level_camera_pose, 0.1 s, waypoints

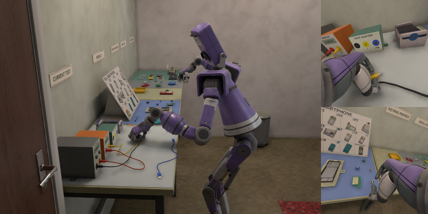R 168 565 2487, -16 95 -25, -85 0 53, 12, tips 17 28 107, 17 66 108, 6 43 74, -10 40 66. L -153 740 1732, -11 95 28, 93 0 36, 12, tips 18 -28 106, 18 -67 108, 6 -44 74, -10 -40 66. Base. Camera 1667, -1 29 96, 100 2 0
R542641872484595475415500553012t500500500i500500500m500500500r500500500 L462685683489595528593500536012t500500500i500500500m500500500r500500500 B500500500

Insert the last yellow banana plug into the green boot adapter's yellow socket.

R542641872484595475415500553011t500500499 L462686683490596528593500536008t500500501i501510500 B500500499
